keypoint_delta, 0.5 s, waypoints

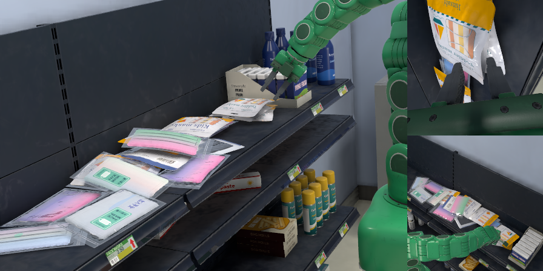R 159 436 1935, -60 78 19, 75 63 -22, 36. Camera 521, -3 27 96, 99 10 0

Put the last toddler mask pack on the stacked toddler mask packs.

R492406472498474579562538497
